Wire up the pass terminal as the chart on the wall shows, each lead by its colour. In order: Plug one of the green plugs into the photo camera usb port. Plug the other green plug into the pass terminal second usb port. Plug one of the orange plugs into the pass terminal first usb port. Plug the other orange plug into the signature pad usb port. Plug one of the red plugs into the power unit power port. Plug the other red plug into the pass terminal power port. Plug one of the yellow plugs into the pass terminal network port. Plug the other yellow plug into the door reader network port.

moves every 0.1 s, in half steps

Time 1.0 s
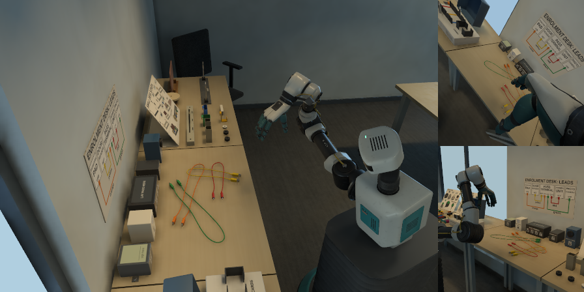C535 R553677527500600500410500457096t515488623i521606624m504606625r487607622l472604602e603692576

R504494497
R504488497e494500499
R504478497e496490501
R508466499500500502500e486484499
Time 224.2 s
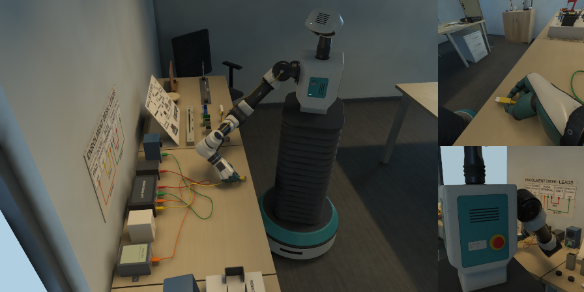C535 R520750545562577518525503403003t515534624i516560625m507545562r490543556l478542551e522713627

R496484502498538499500t501507498
R497486503497538500500t501507498i501493498m500500501
R497486503499538502500t501508498i501492498
R498486506500538500500t501507498i501493498
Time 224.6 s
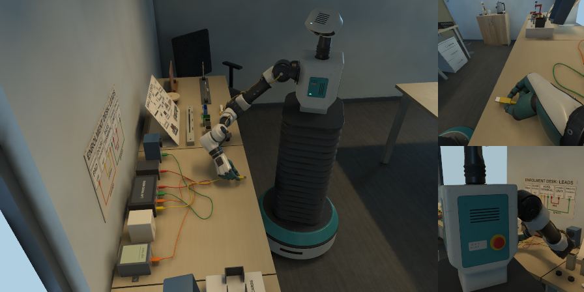C535 R518748544564577500497502400003t515534624i516560625m507545563r490543556l478542551e518710641

R496486507500538500500
R495486509499538502500
R498486509497538500500
R499488510497538500500
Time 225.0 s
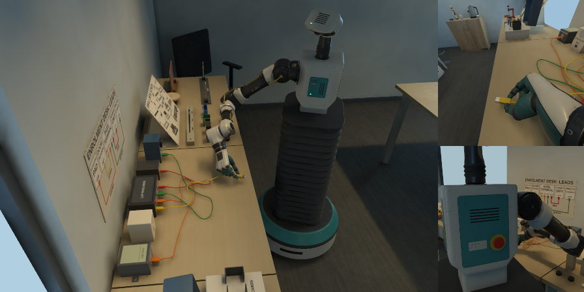C535 R517746545561577482470501405003t515534624i516560625m507545563r490543556l478542551e515704655

R499488510500538500500t501508498i501492498
R499488510500538500500t501510497i502490497
R499488510500538500500t501511497i502489496
R499488510500538500500t501509498i502490497
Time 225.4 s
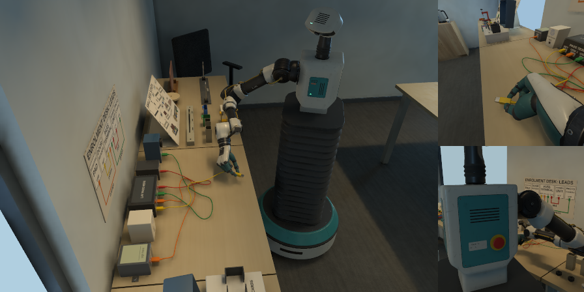C535 R516744547553577466445501417003t515534624i516559625m507545563r490543556l478542551e515700664

R499490510499538502500t501511497i501489496
R499490510499538502500t502513496i502488496
R499490510499538502500t502515495i502486495m500500499
R499490510499538502500t502517494i503484494
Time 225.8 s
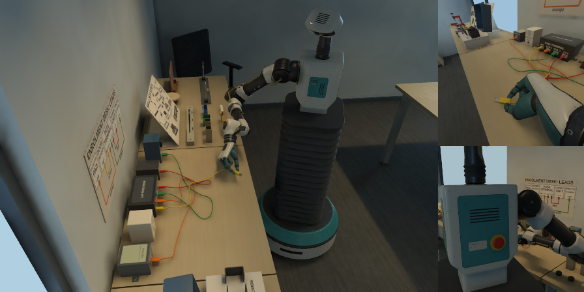C535 R515742549541577452424500435002t515535624i516560625m507545563r490543556l478542551e521705669

R499490510500538500500
R499490510500538500500
R498490509499538502500
R499492510499538502500
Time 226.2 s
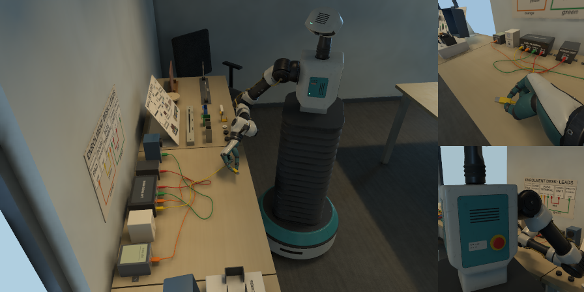C535 R514740551526577442409499459002t515535624i516560625m507545562r490543556l478542551e532715669

R499492510502538501500
R501492508502536501500
R501494508500536503500
R499496510500536503500
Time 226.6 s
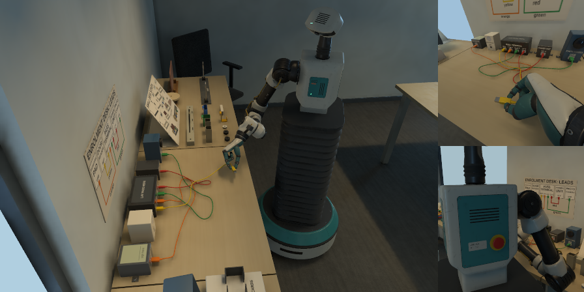C535 R513739553508577437401498485002t515535624i516560625m507545562r490543556l478542551e549728663

R501498508500534500500
R500500506500522500500
Rt502513495i502487495
Rt502508498i501492498
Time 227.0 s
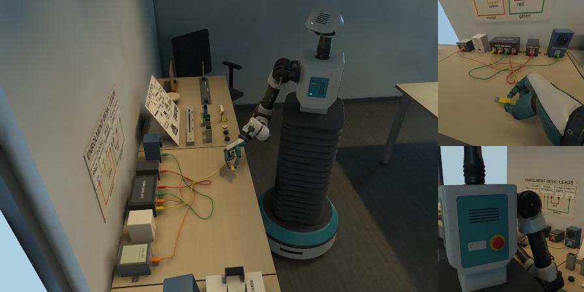C535 R512739554500577436400498498002t515535624i516560625m507545562r490543556l478542551e559732657

Rt501506498i500493498
Rm500500501
hold
Ri501493498 B501500499
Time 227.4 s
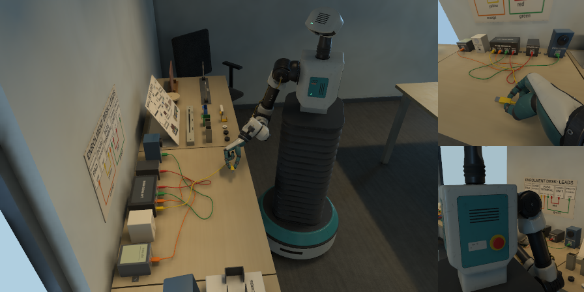C535 R512739554500577436400498498003t515534624i516560625m507545563r490543556l478542551e559732657

B505502498
B511504496
R504498495 B517506493
B522508490
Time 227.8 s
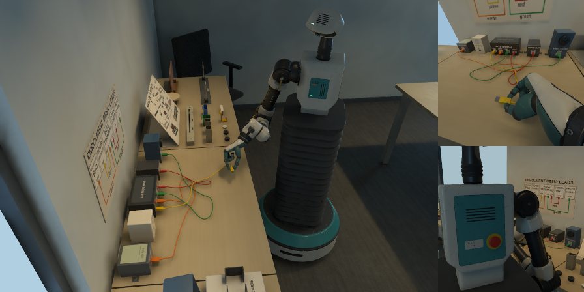C535 R511739551499577436400498499003t515534624i516560625m507545563r490543556l478542551e560733653

B527511489
B533513487
B538514484
B541515482
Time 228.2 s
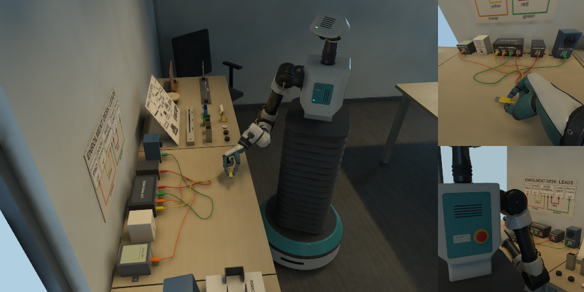C535 R509739540496577436400498504003t516534624i516560625m507545563r490543556l478542551e562733642

B545516481
B548517480
B551518479
B554520478
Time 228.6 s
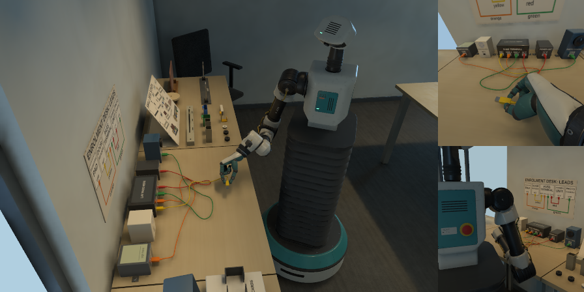C535 R505739525493577437400498510003t516534624i516560625m507545563r490543556l478542551e564733624

B556520477
B557520476
B557521476
B557521476
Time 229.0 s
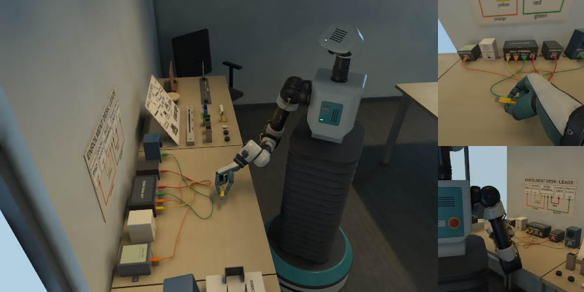C535 R499739507488577438401498517003t516534624i516560625m507545563r490543556l478542551e565732602

B555520477
B555520477
B553519478
B551518479
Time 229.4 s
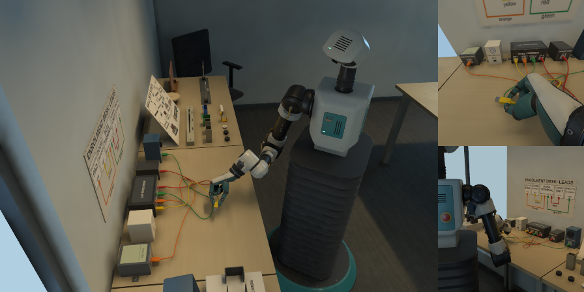C535 R493739492484577438403498523003t516534624i516560625m507545563r490543556l478542551e565732582

B548517480
B543516482
B540515483
B535513485
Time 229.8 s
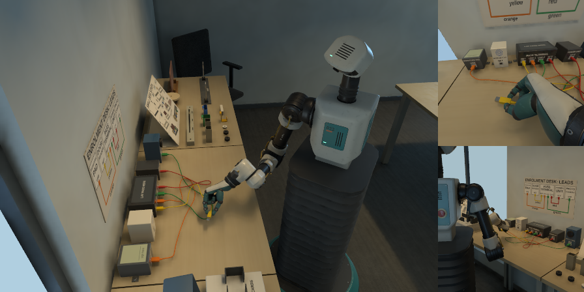C535 R487739479481577439404498528003t516534624i516560625m507545563r490543556l478542551e563732565

B530511487
B525509489
B521507492
B515505494
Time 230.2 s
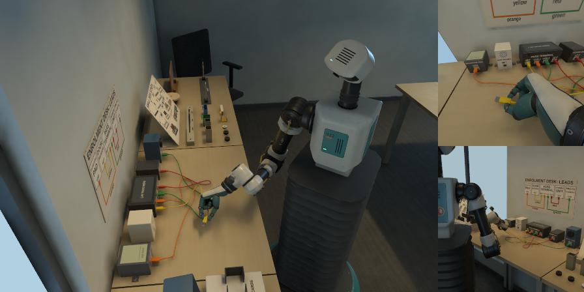C535 R483739473479577440405498531003t516534624i516560625m507545563r490543556l478542551e562732555

B509504496
hold
hold
Rt499507498r500500501
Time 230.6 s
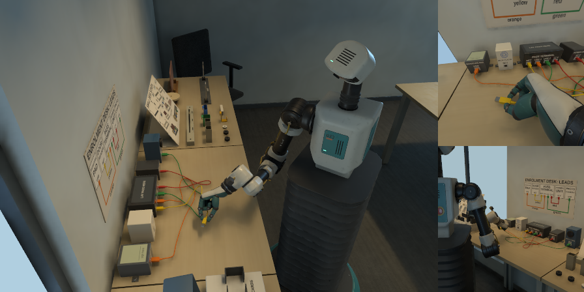C535 R483739472479577440405498532003t515534624i516560625m507545563r490543556l478542551e562732553

hold
hold
hold
R501496498500502500500
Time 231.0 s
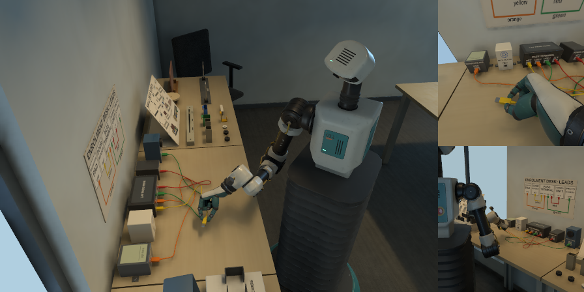C535 R482739472479577440405498532003t514535624i516560625m507545563r490543557l478542551e562733553

R491494496500512500500
R481494495500524500500
R475496493500532500500
R473500492502536501500
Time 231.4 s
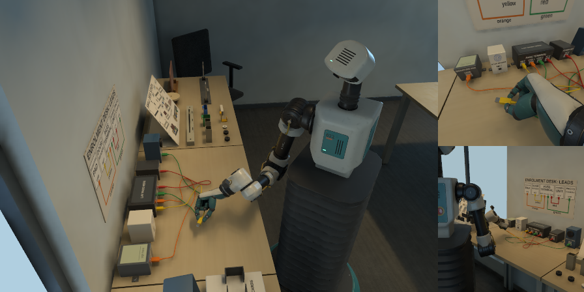C535 R478739471468577445413499549003t514535624i516560625m507545563r490543557l478542551e563735544

R471502491502536501500
R471502491500536500500t501507499
R471502491500536500500
R471504491500538500500
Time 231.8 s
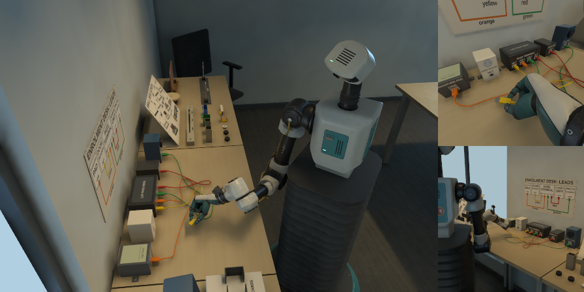C535 R470740470455577455429499570003t514534624i516560625m507545563r490543557l478542551e561736529

R471504493500536500500
R469504492502536501500
R469504492502536501500
R468504490500536500500
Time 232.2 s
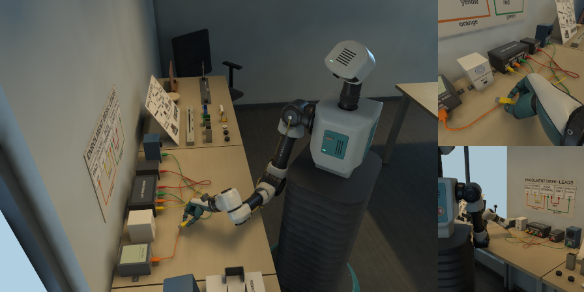C535 R463742469445578469450498586003t514534625i516560625m507545563r490543557l478542551e556734517

R467506492499536502500
R467506492499536502500
R467508492500536500500
R465508491500536500500
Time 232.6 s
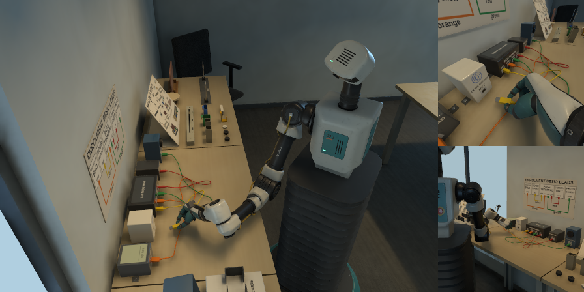C535 R455744468438577485474498597003t514534625i516560625m507545563r490543557l478542551e548729506

R462510492500536500500
R461510491500534500500t502507498
R466510493500524500500t502508497i501492497
R474510496500514500500r500500499
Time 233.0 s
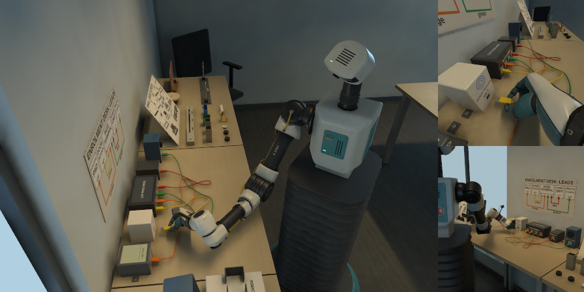C535 R447747467436577499495498600003t515535624i516560625m507545563r490543557l478542551e538720495

R487506499t501507498i501493498
Rt501507498
hold
hold
hold
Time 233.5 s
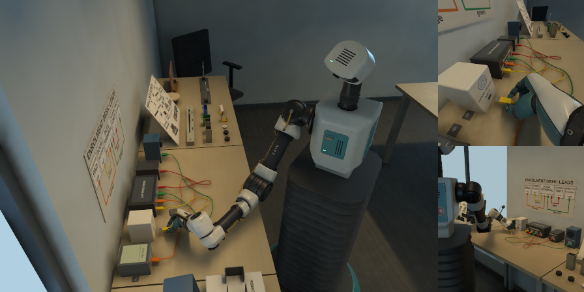C535 R445748467436577499497498600003t515535624i515560625m507545563r490543556l478542551e537718494

R502496501
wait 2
R497498501501500503500
R493498502500502506500
R489496500
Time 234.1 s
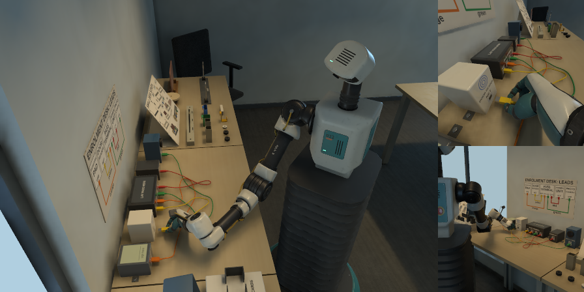C535 R444749467435576500497498600003t515535624i515560625m507545563r490543556l478542551e536718493

R491496501
R494496500
R496496500
hold
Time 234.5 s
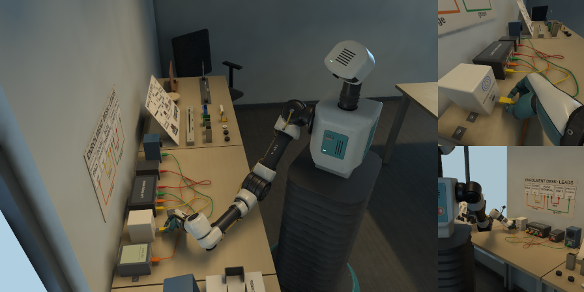C535 R442748467434576500497498600003t515535624i515560625m507545563r490543556l478542551e535717493

R500496500
hold
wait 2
R499496502
R497496503
